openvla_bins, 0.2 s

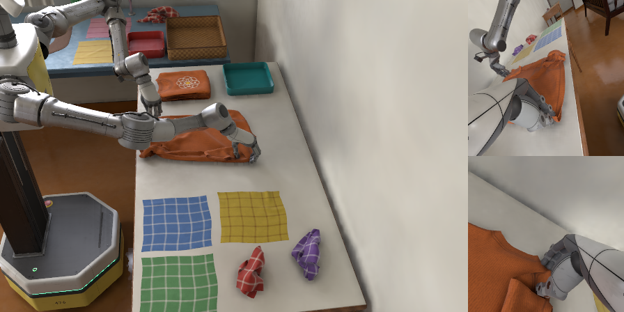R 44 -1 1879, 0 74 68, 99 8 -8, 37, tips 14 24 135, 25 77 136, 7 77 135, -11 77 131. L -355 -167 2052, -2 74 67, -58 -56 60, 0, tips 18 -45 134, 27 -54 136, 5 -53 135, -11 -51 131. Base. Camera 1288, 2 -74 -68

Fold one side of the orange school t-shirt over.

134 128 128 128 128 128 80 128 128 128 128 128 128 128 128 128 128 128 128 129 128 129 128 128 128 0 128 128 128 128 128 128 128 128 128 128 128 128 128 128 128
